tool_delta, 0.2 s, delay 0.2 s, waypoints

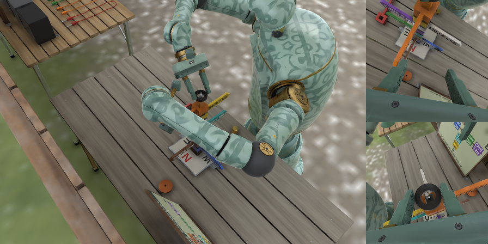R 54 783 683, 37 67 -64, -87 1 -49, 45. L -8 793 556, 30 90 30, 82 -8 -56, 68. Base. Camera 1871, -1 81 58, 100 1 0

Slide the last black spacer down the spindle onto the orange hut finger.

R472500526500500500490 L500499500 B500500500
